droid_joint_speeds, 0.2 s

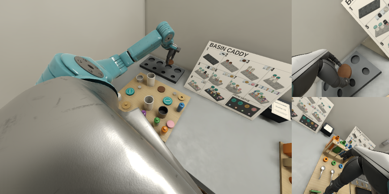R joints 26 57 0 124 53 -91 27, 461 -371 201, 1 0 -100, 100 0 1, 96, tips 15 -12 123, 21 106 124, 4 106 125. L joints 40 48 -14 94 35 -84 30, 560 441 141, -1 0 -100, -94 -33 1, 30, tips 15 -17 125, 15 -79 126, 6 -45 64. Torso joints 314. Base. Camera 106 59 538, 32 47 -82, 83 -56 0

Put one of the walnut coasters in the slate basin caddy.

[0.01, 0.00, 0.00, 0.00, 0.00, 0.00, 0.00, 0.00, 0.000, 0.000, 0.000, 0.000, 0.000, 0.000, 0.000, 0.000, 0.000, -0.06, 0.03, 0.05, -0.20, 0.02, 0.25, -0.14, 0.84, 0.000, 0.000, 0.000, 0.000, 0.000, 0.000, 0.000, 0.000, 0.000, 0.000, 0.000, 0.000, 0.00]
